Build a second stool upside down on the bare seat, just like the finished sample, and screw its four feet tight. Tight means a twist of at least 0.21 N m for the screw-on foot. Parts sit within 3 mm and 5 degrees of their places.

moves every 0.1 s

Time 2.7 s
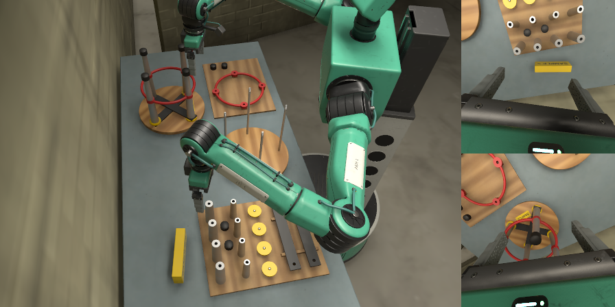C551 R474711521500600500482500402110e522671600 L484717393500600500481500402110e564690352

R501499501 L501499501
B497500504
B487499513
B475497525
B464496537
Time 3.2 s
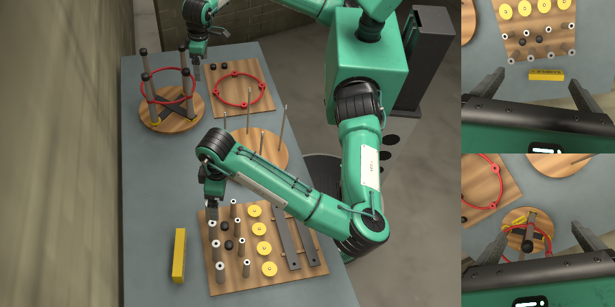C551 R480712513500600499487499401110e524670596 L498718385500600500486500401110e576690349

L506496500 B454494547
B446493555
B440492561
B438491564
B438490565
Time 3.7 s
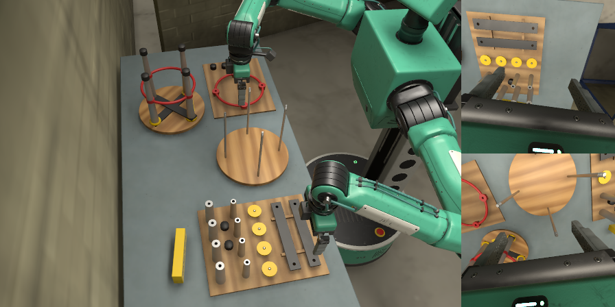C551 R514711482500600500509500400110e537670574 L560717361500600500509500400110e640690344

B440491563
B445493556
B452494549
B462495540
B473497529
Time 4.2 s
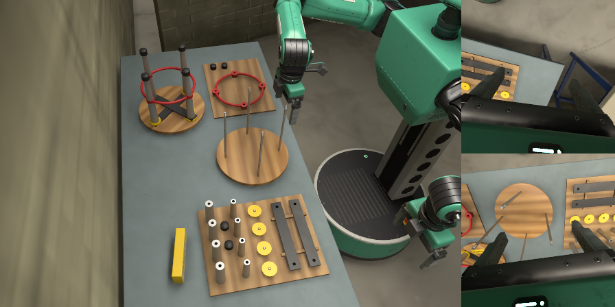C551 R547711463500600500528500404110e553671556 L615717353499600500527500404110e700689351

B484499517
hold
hold
hold
R503498502
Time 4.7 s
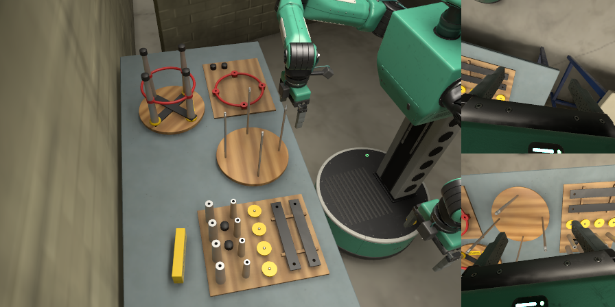C551 R550712461500600500530500404110e556671553 L619717352500600500529500404110e709689353

hold
hold
hold
hold
R500492504500503499500 L495502505500503500500
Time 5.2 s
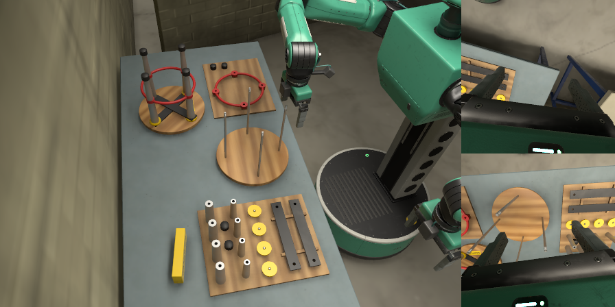C551 R550711461501600500529500404110e556671553 L619717352500600500528500404110e709690353

R499485508501506498494 L490506508500507500494
R492483518501510496500 L485509511500511500500e487492498
R485485529501514493490 L481511513500513500493e482495497
R479489538501516492500 L477514516499515500500
R476493544501516493485 L474515518499517501495
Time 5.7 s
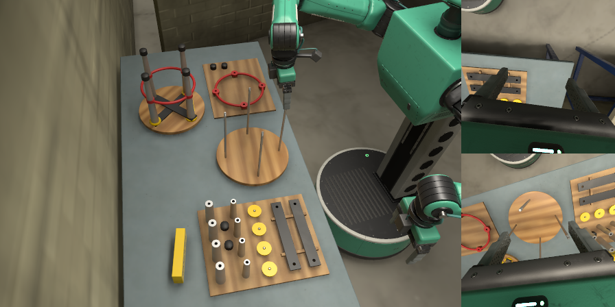C551 R543704475511599500506499400095e555669562 L609724359500600499505499400095e702685353

R475498546500516493500 L473515518500518501500
R476503545500516492496 L474516518500518500496
R476508545500516492500 L474516517500517500500
R476513544499516493495e499513535 L474516517500517501495
R477518542498517493500e501514536 L474516517500518501500
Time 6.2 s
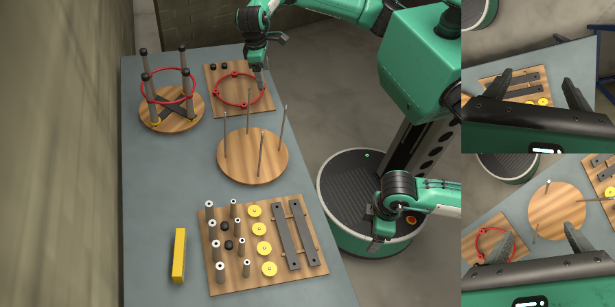C551 R529708499524597493475499403086e554675583 L594734369500600500471500404086e688678353

R478522540498517493496 L474516518500518500495
R479527537498516493500 L473515518500517500500
R479531536497516493495 L473516517500517501496
R480533535497516493500 L474516517500518501500
R481533534496516494496 L474515517500518501495
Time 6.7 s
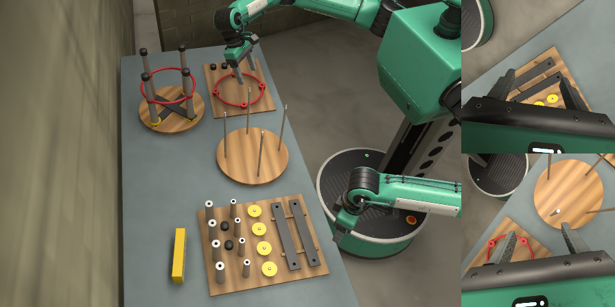C551 R518725519533592479446500416073e556687602 L579744378500600500440500420072e671675355

R480533533496516495500 L474516517500517500500
R480533533496515495496 L474516517500517500495
R480534533495515494500e508519521 L473516517500518501500
R480534533495516495495 L474516517500518501496
R480533532495516496500 L474516517500517501500
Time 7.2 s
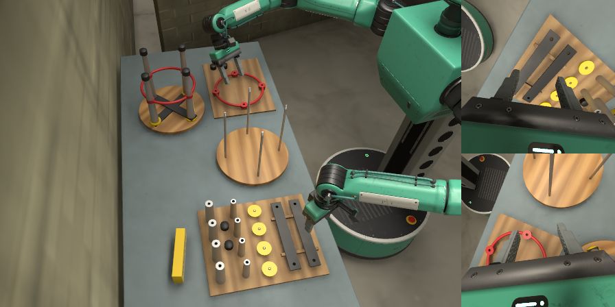C551 R506744537533586460423500436064e561698615 L564753388500600500417500444063e653675359

R480533532494516496496 L474517517500517500495
R479533532494516496500 L474516516500518500500
R479534532494516496496 L474516516500517501497
R479534532494516497500 L476514515500516501500
R479533531494516498496 L480513513499514500500
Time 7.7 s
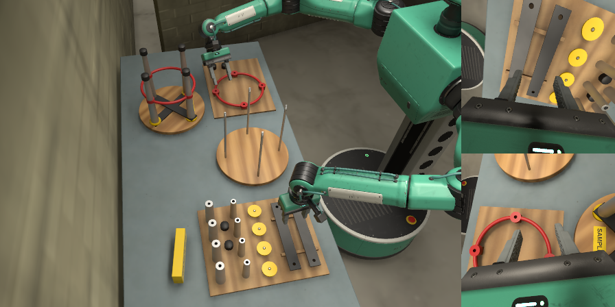C551 R494763555524577441408500462052e566709623 L550762397501600500404501473055e636680366

R481533529493516498500 L484510511499511500500e480505513
R483533524493514498500e503518500 L488507508500508501500e484504510
R489527516495511499500 L494503504500505501500
R494517508497508500500 L499500501500501501497
R499509503
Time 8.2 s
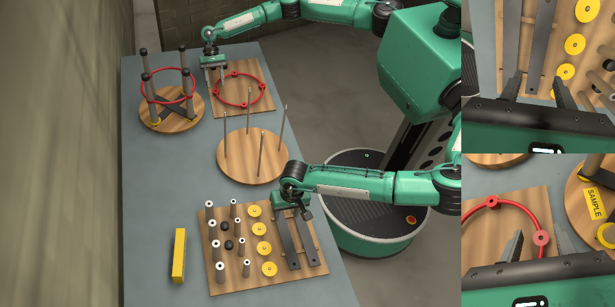C551 R487777565513570430402500482052e569717625 L546765400500600499401500483052e630681370

R501501500500501500497 L502499499500500500500
R501499499500500500497
hold
hold
L501499500
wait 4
R502497499 L502499499
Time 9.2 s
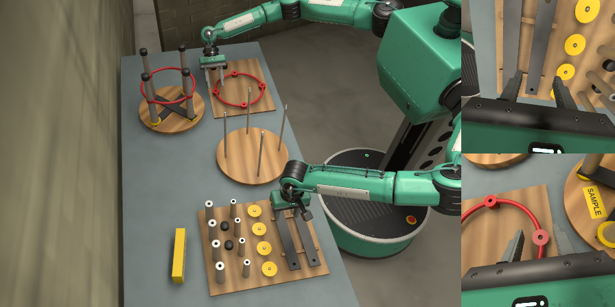C551 R487778565513570430402500482049e569718624 L546765400500600499401500483052e630682370

R503497499
L502498499
hold
hold
R501499499 L502505502501500500500
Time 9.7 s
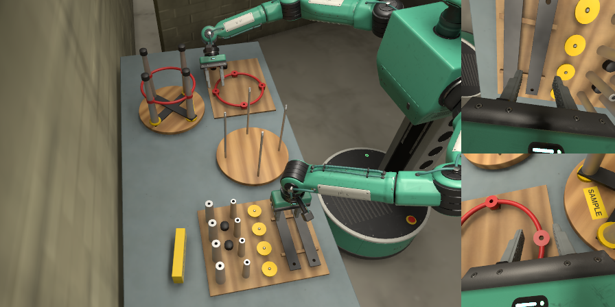C551 R487777564513570430402500482049e569718625 L546765400500600499401500483052e631681370

L502512503
L502519502
L502524501
L501526500e494511503
L501526500
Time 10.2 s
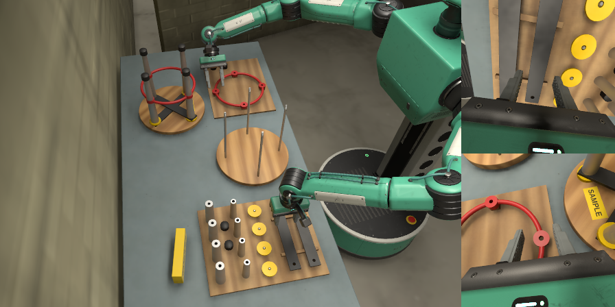C551 R487777564513570430402500482049e569718625 L546776401500600500401500483052e629687371

L501525500
L501524500
L501518500
L501512500
L501505500
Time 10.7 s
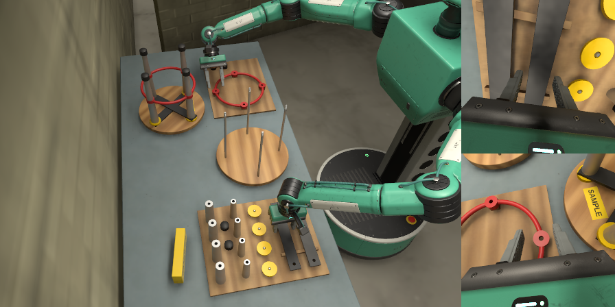C551 R487777564513570430402500482049e569718625 L546788401500600500401500483052e626693372

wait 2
L501499500500500500460
L501499500500500500460
L501500500500500500460
hold
L501499499500500501460
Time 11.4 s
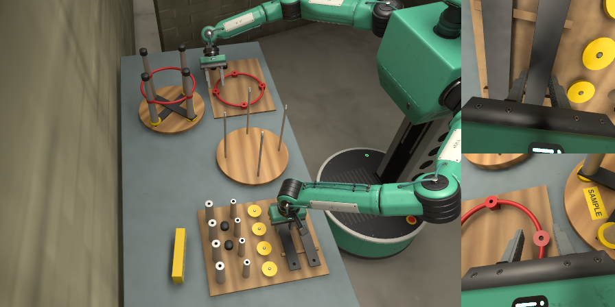C551 R487777564513570430402500482049e569718625 L546788401500600500401500483036e626693372

L501499499500500501490
L501499500501500500490
L501499500501500500490
hold
hold
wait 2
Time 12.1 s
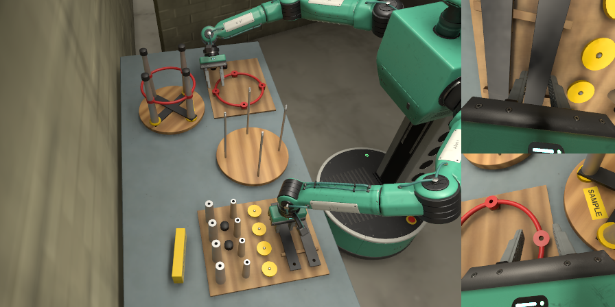C551 R487777564513570430402500482049e569718625 L546788401500600500401500483036e626693372

L501490500e499495501
L501479501e500487501
L500464504e501482501
L499453509499500500500
L497447512
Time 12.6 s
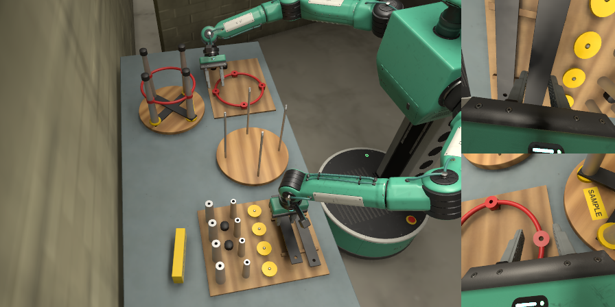C551 R487777564513570430402500482049e569718625 L546775403500600501401500483036e628686371

L497447514
L496447515e496477508
L496448517e495476510
L496448517e496477510
L496448516e495478511
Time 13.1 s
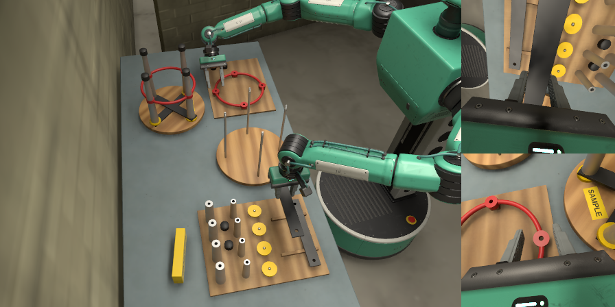C551 R487777564513570430402500482049e569718625 L544747411500600500401500483036e628673374

L496448518e493479513
L495451522e491480516
L493456528e487481520
L491461535e483483523
L489470541e478487527
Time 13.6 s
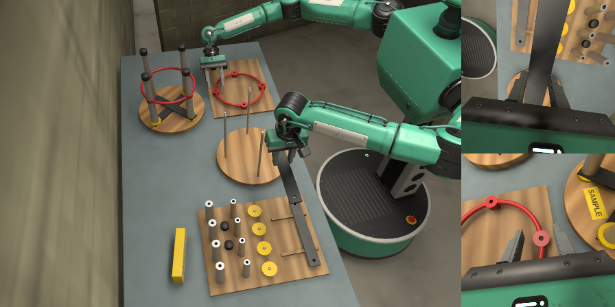C551 R487777564513570430402500482049e569718625 L540722425500600500401500483036e624661383

L488479546e476490530
L487489548e474495532
L486495550e473498534
L487502549e473501535
L487504550e474504537
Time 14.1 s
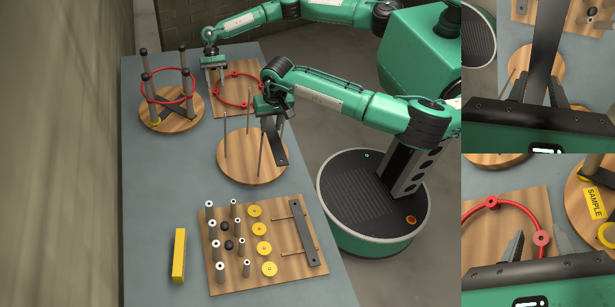C551 R487777564513570430402500482049e569717625 L532718452500600500401501483036e611658400

L487505550e475505539
L487505549e476507540
L488505548e478507541
L489505544e480509540
L492503533e485508532
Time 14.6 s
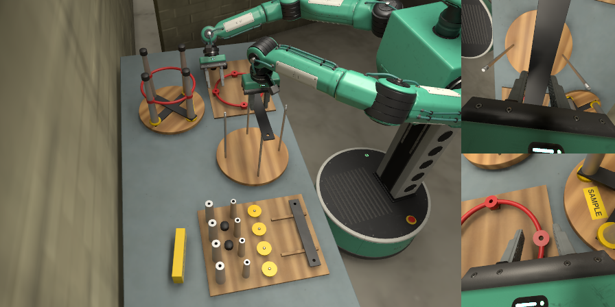C551 R487777564513570430402500482049e569718625 L525722480501600500401501483036e600661422

L495501521e491506522
L498498509
L501498502
L502498499
hold
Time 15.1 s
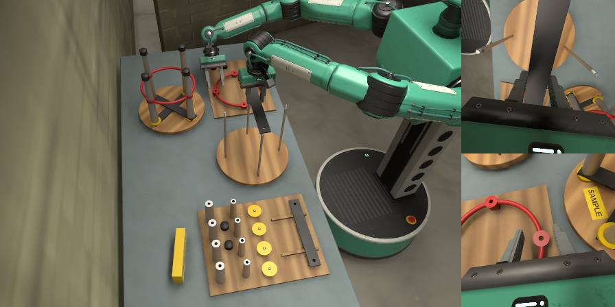C551 R487777564513570430402500482049e569718625 L524723486500600501401500483036e597662427

hold
L502501499500501500500
L502505499500502500500
L501507499
L501508500
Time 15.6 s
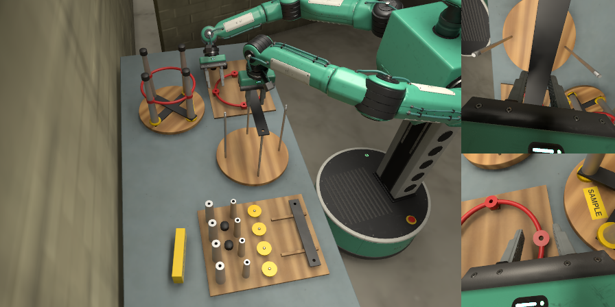C551 R487777564513570430402500482049e569718625 L523726485500600501401501485036e597663427

L502509500
L502511499
L502519499e496510502
L502529499e494515502
L501537499e493520502
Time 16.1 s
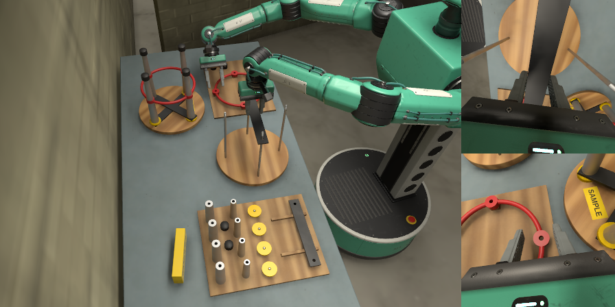C551 R487777564513570430402500482049e569718625 L524738486500600501401501485036e595668426

L501542499e492524502
L502544499e492525503
L502544499e493524504
L502544499e493527504
L502544499e493527506
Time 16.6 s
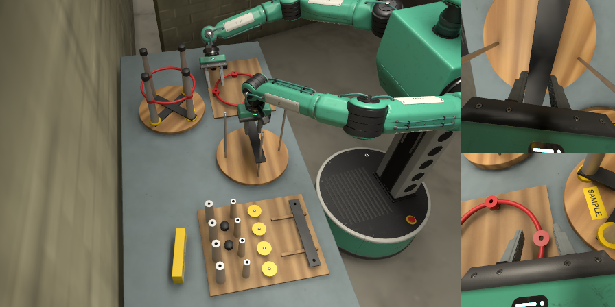C551 R487777564513570430402500482049e569717625 L524764486501600501401501485036e592681426

L501544499e493529508
L501542499e494530508
L502536499e495525508
L502527499e496519508
L502518499
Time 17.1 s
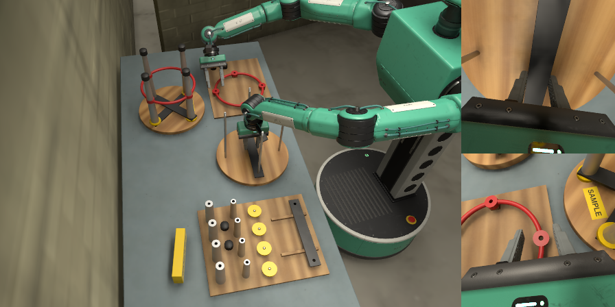C551 R487777564513570430402500482049e569717625 L524785486501600501401501485036e590693428

L502512499
L501504499
L501500499
hold
L501497499499500500500
hold
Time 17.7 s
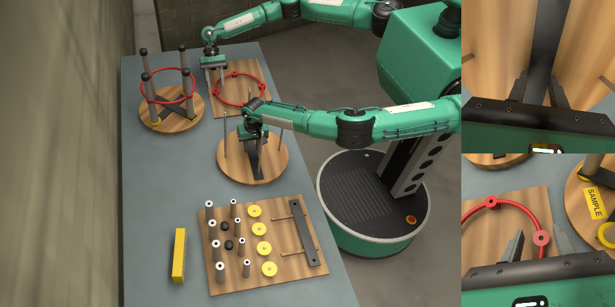C551 R487777564513570430402500482049e569718625 L524788486501600501401501485036e590696429

L502498499500500500510
L502499499
hold
hold
L501498500
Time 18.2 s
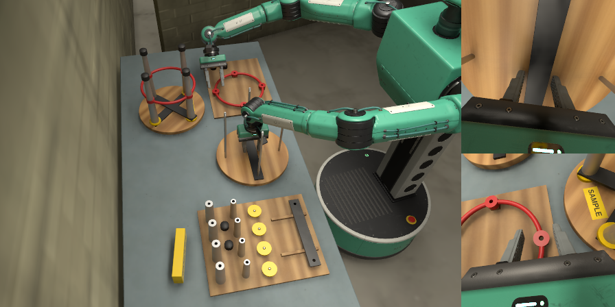C551 R487777564513570430402500482049e569718625 L524787486501600501401501485046e590696429

L501491500499501500500
L502481500499502500500
L502468499498503500500e500483502
L501457498497504500500e502473503
L501450499496505500500
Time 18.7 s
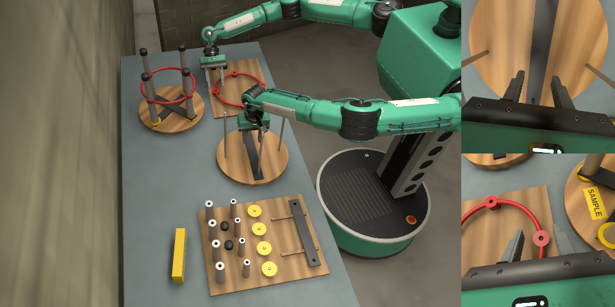C551 R487777564513570430402500482049e569718625 L524772485500600497400500490046e590687429

L502448499496505499503
L502447498496505499500e503474506
L501448498496506500500e504472508
L501447498495506500500
L502447495495506499500
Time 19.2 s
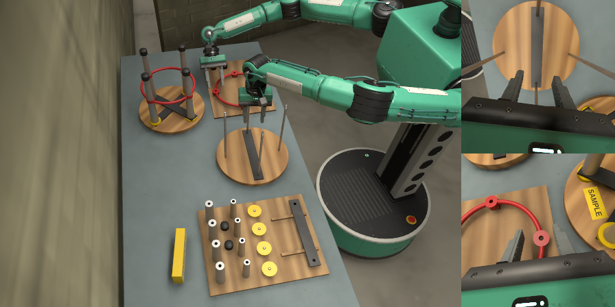C551 R487777564513570430402500482049e569718625 L524743485500599488400500501049e593671431

L502449489494507500500e507476505
L502451481493508500500e509475502
L503458470492510501500e510477494
L503467461491512501503e512481486
L504479452489513502500e512486480
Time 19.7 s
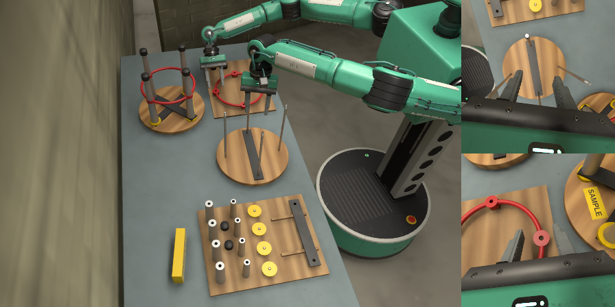C551 R487777564513570430402500482049e569717625 L524721469494596474402500521052e600657427

L504491448489514502500e514490475
L504501446489514503500e514494472
L503508448490513503500e513497472
L503515450490513504500e512501472
L502521453490514505503e512504473
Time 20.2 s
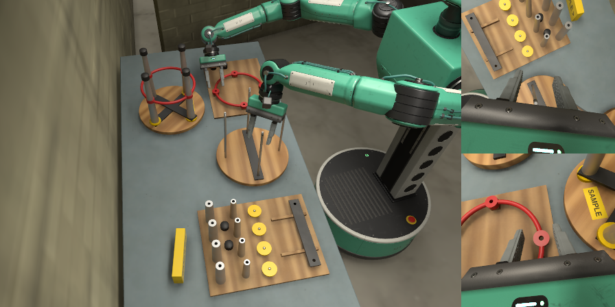C551 R487777564513570430402500482049e569717625 L524726441479589459411500545053e608653410

L502527457490514505500
L501531461490513505500
L501537466491513506500e505520475
L501540471492513507503e504530472
L501543476492513507500e503540471
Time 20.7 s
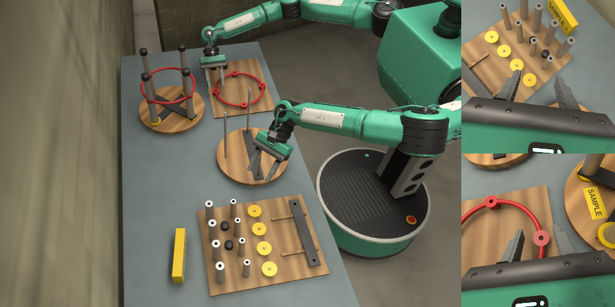C551 R487777564513570430402500482049e569718625 L524745422457577453425500567058e613661395

L500545480492514508500e501543476
L499546486492514508500e502543479
L499547491493513508500e500545484
L498546496494513508500e501549486
L498544499494512508503e501546490
